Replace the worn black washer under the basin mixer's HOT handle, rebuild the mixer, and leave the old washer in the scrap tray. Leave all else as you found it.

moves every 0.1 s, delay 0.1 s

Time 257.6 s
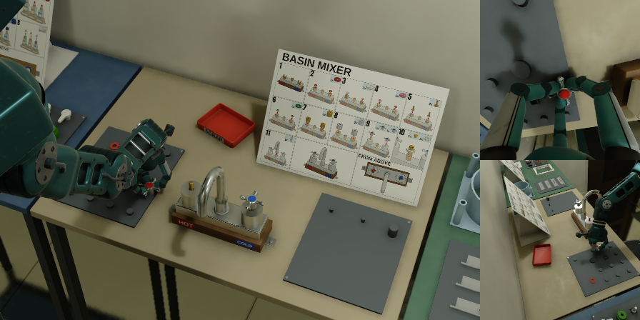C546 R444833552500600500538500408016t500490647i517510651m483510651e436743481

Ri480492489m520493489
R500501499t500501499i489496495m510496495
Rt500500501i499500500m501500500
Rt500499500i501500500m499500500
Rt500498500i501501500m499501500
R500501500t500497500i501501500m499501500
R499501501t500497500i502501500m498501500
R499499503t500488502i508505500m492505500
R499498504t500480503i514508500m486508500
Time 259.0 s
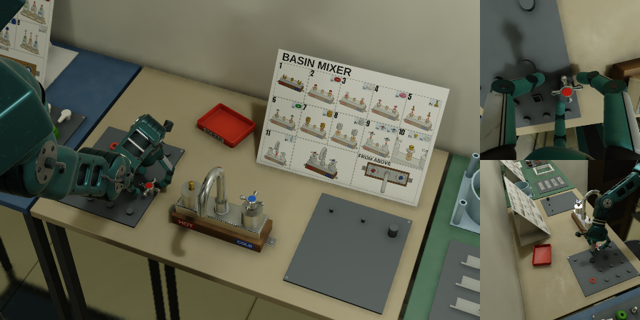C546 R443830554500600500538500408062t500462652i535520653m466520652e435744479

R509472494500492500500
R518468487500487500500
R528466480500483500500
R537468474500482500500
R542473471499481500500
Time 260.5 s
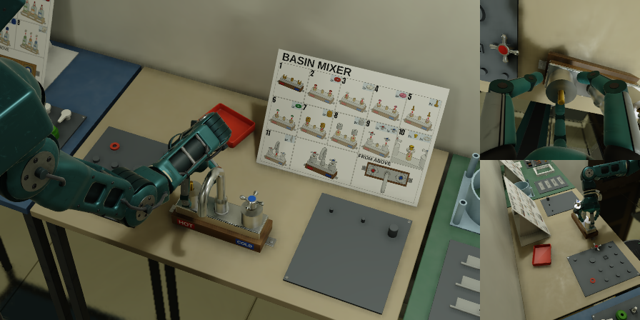C546 R472816533500600500579500439064t500460652i535520653m465520653e450746469

hold
hold
hold
Rt500505500i495497500m505497500
Rt500511500i490494500m510494500
Rt500512500i489494500m511494500
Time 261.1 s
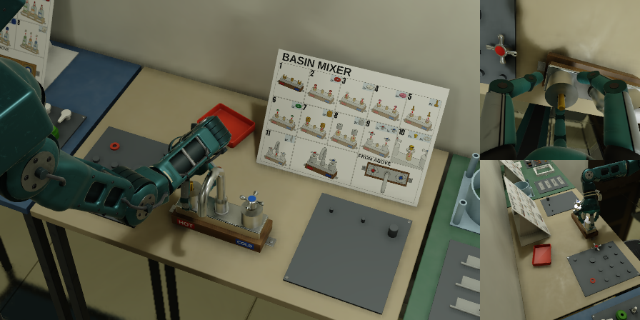C546 R472817533500600500579500439062t500461652i534520653m466520653e450746469

Rt500502500i496498499m503498499
Rt500505498i490494496m509495496
Rt500512495i482489492m518490492
R500500500t500517493i477486489m523486489
Rt500515494i477487489
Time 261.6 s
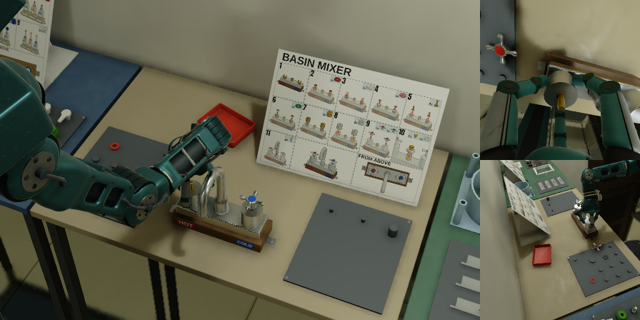C546 R472817533500600500579500439045t500471651i527516652m473516652e450746469

R500495500
R500487500
R500480500
R500474500
R500471500
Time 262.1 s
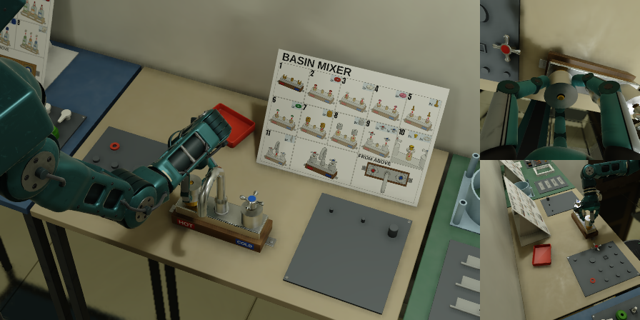C546 R472811533500600500579500439044t500471651i527516652m473516652e449747468

R500471500
R497475500500500500500
R492481501500501500500
R482488503500502500500
R469495506500503500500
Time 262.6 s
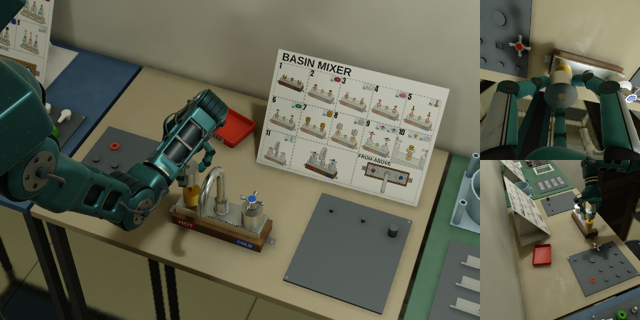C546 R470798533500600500579500438044t500471651i527516652m473516652e448748468

R457502508500504500500
R451508509500505500500
R449512509500505500500
R449515509500505500500
R450518509500506500500
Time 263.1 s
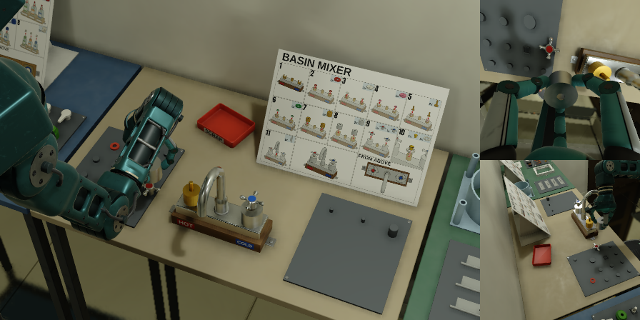C546 R446801538500600500573500432044t500471651i527516652m473516652e437752465

R451520509500506501500
R452522508500505501500
R453524508501505500500
R456527508501505500500
R459530508501505500500i477488489m523488489
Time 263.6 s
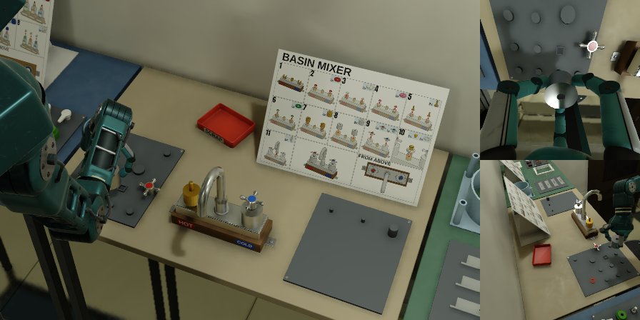C546 R421813542500600499566499425044t500471651i527516652m473516652e426754464

R468530506501505500500i477488489m523488489
R479527504501504500500i477488489m523488489
R490522502i477488489m523488489
R497516501i477488489m523488489
R500512500i477488489m523488490
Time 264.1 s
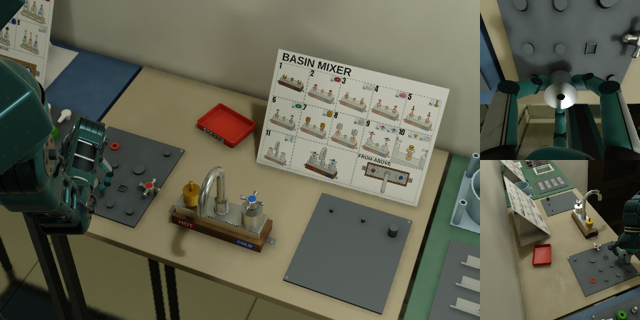C546 R409827545501600500561499421044t500471651i527516652m473516652e421753467

R501510500i477489489m523488490
R501507500i477489489m523488489
R500503500i477489489m523488489
Ri477489489m523489489
Ri477489489m523489489
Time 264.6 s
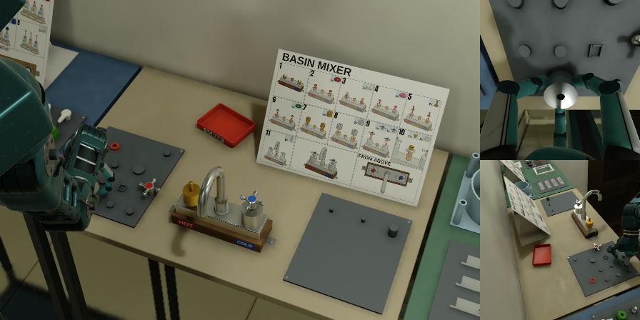C546 R409831545500600500561500421044t500471651i527516652m473516652e421752468

Ri477489489m523489489
Rt500507498i488494496m512494496
R500501500t500501500i499500500m500500501
Rt500499500i501500500m499500500
R500499500t500498500i501501500m499501500
R500495500t500498500i501501500m499501500
R500490500t500497500i502501500m498501500
R500485500t500497500i503501500m497502500
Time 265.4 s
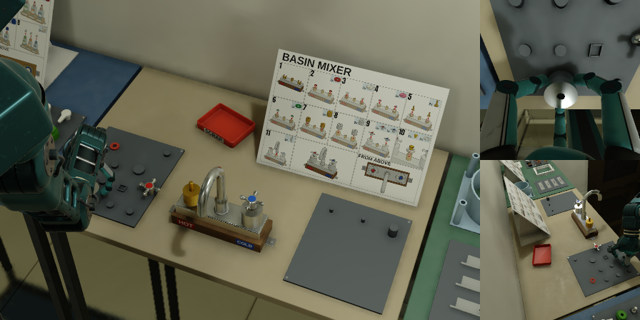C546 R409830545500600500561500421049t500468652i529517652m471517652e421752468

R500481500t500497500m498501500
R504478499499501500500t500497500i502501500m498501500
R511476498498501500500
R521474497496501500500t500498501
R533472495495501500500
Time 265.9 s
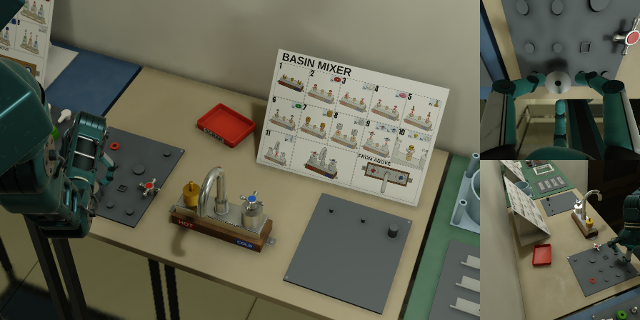C546 R411820544500600499561499420057t500464652i532518653m468518652e421754465

R542472494494501500500
R547475492494501500500t500499500
R549477492494502500500
R550480492493502499500
R551483492493501499500
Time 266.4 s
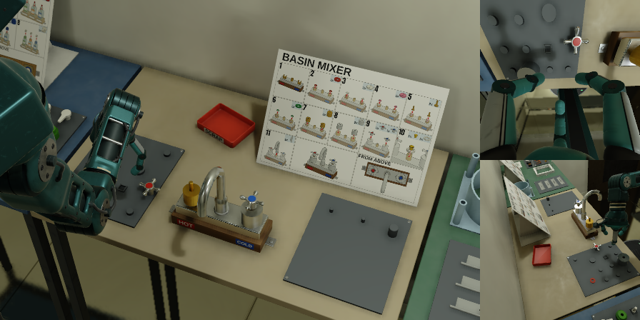C546 R432806540500600490559492419058t500462653i532519653m468519652e429752467

R552487492494501499500
R552491492494501499500
R552496491494501499500
R547503492494502500500
R538511494495502500500
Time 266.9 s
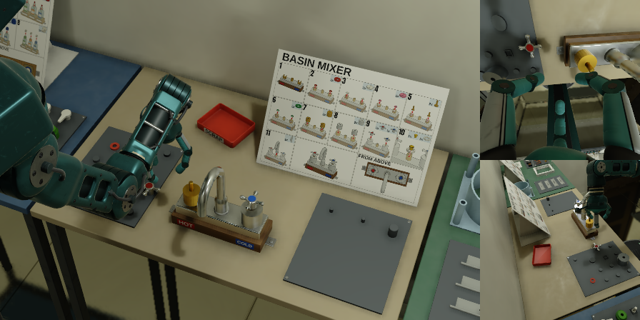C546 R459800536501598479557482420058t500462652i532519653m468519652e442746474

R526517496496501499500
R516522498497500499500
R508524499
R502522500
R500519500
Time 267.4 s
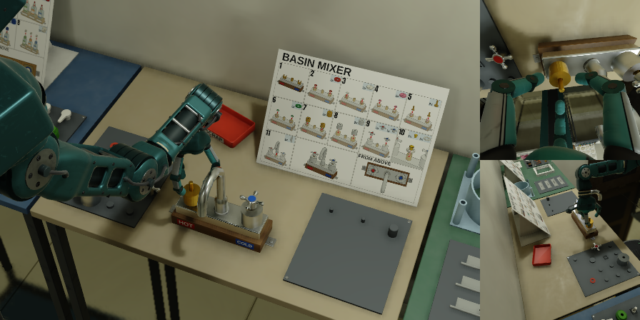C546 R472809534500596472556477420058t500462652i532519653m468519652e450740479

R500516500500500499500
R500512500
hold
R500502500
hold
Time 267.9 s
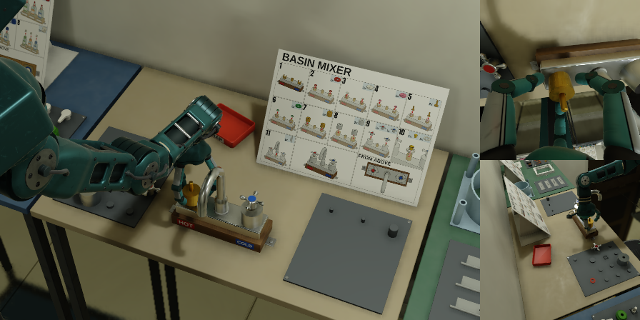C546 R472817533501596472555476420058t500462652i532519653m468519652e451738480

hold
hold
Rt500503500i497499500m502499500
Rt500508500i493496500m507496500
Rt500512500i489494500m510494500
Rt500512500i490494500m510494500
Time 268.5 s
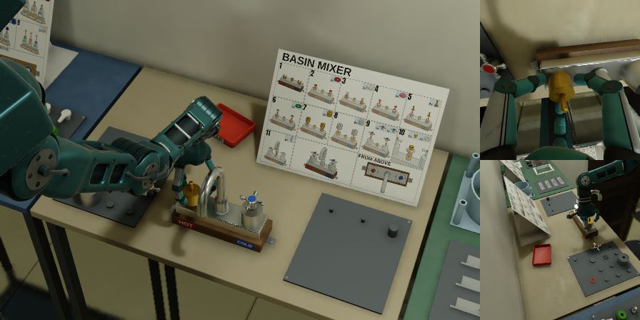C546 R472817533501596472555476420050t500467652i529516653m471517652e451738480

Rt500503499i496498499m504498499
Rt500507496i488493494m512493494
Rt500515492i478488488m522488488
Rt500519491i474485485m526485485
hold
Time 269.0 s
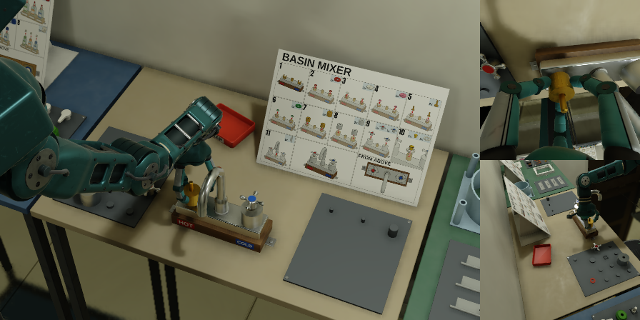C546 R472817533501596472555476420036t500475651i523513652m476514652e451738480

R499499500500497500500t500517493
R499498500500493500500m525486486
R499498500500486500500
R499499500500478500500
R499499499500467500500
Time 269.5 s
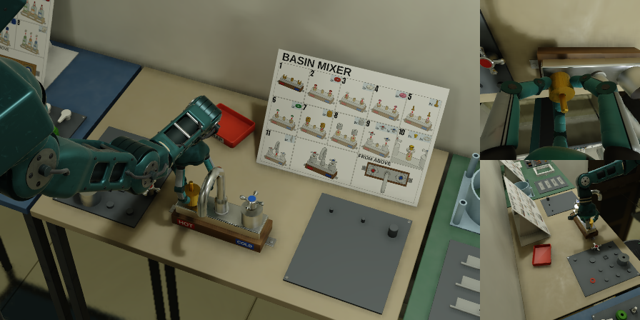C546 R472817533505596473566476428036t500475651i523513652m476514652e450738481

R498499499500457500500
R498499499499449500500
R499499498499445500500
R499498498499444500500
R499498498499444500500
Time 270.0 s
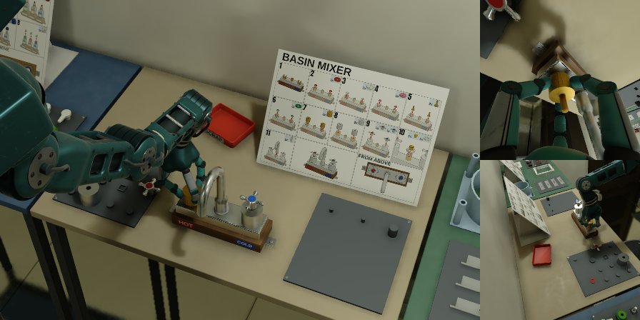C546 R472817533524596486597476502036t500475651i523513652m476514652e449734485

R500499498499444500500
R500499498499444500500
R501499498500444499500
R501499499500444499500
R501499499500444499500
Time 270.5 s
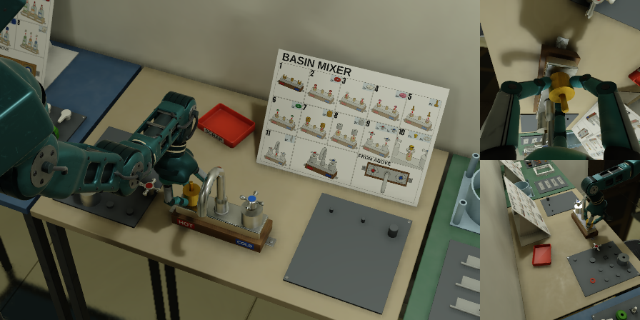C546 R472817532524596513550476584036t500475651i523513652m476514652e443740481

R502499500500444499500
R502499500500444499500
R502499501500445499500
R501499501501453499500
R501499501501465499500
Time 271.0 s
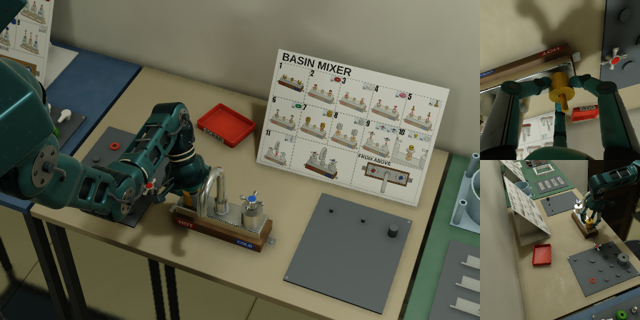C546 R473817532502596527457477587036t500475651i523513652m476514652e439748472

R500499501501480498500
Rt500516493i474486486m526486486
Ri474486486m526486486
R499499501501500500500i474486486m526487486
Ri474487486m526487486
Rt500512495i480490490m520490490
R499499501501502500500t500504499i493496498m507496498
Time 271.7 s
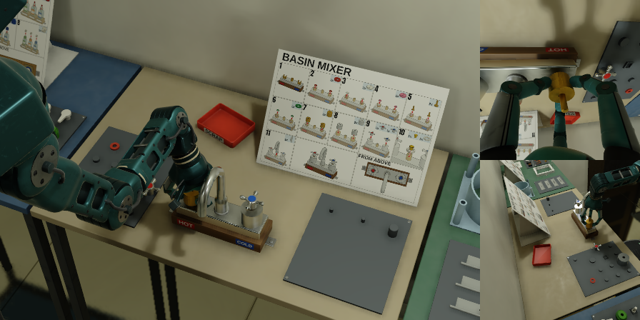C546 R473817532496596527437477574036t500475651i523513652m476514652e438750469

R499500501501504500500t500499500i501500500m499500500
R499500501501512500500t500499500
R498500501501522500500t500499500i501501500m499501500
R498500501500535500500t500498500i502501500m498501500
R498500501500546500500
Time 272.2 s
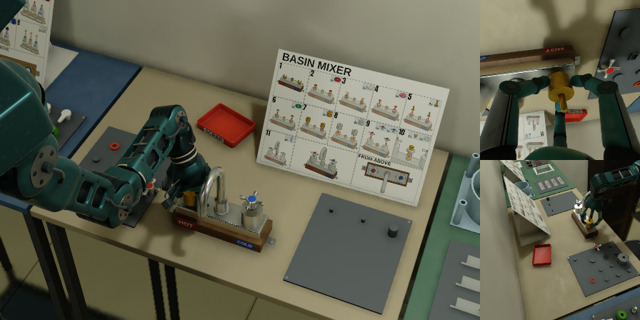C546 R473817532501596528450476584041t500472652i525514652m474515652e438749470

R498500501500553500500t500499499
R498500501500555500500t500500499
R499500502500555501500
R499500502500555501500t500501500
R500499502500555500500
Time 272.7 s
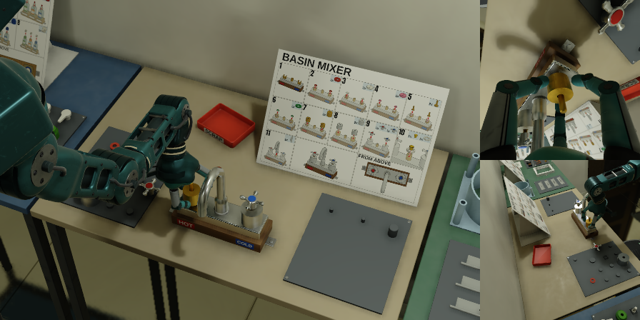C546 R472817533523596516537476590044t500471651i526515652m473516652e442742479

R501499502500555500500
R501499502500555501500
R501499502500555501500
R501500502500555500500
R502500502500555500500t500499501i501500500
